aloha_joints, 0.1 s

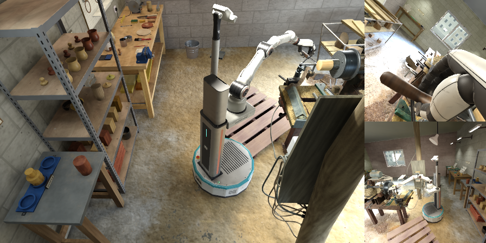R joints -13 49 54 -74 52 58, 942 55 271, 30 -26 -92, 83 -41 38, 26, tips 21 38 176, 30 86 178, 6 86 177, -18 82 172, -39 84 155. Torso joints 574. Base. Camera -969 -939 1387, 34 60 -72, 84 -53 -5
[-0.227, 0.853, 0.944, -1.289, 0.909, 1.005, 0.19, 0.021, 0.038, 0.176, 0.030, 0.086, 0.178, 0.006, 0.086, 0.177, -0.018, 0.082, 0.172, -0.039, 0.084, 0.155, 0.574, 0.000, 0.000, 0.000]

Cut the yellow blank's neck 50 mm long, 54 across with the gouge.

[-0.226, 0.852, 0.945, -1.289, 0.908, 1.006, 0.08, 0.020, 0.065, 0.169, 0.029, 0.072, 0.173, 0.006, 0.076, 0.172, -0.017, 0.078, 0.171, -0.039, 0.084, 0.155, 0.574, 0.000, 0.000, 0.000]
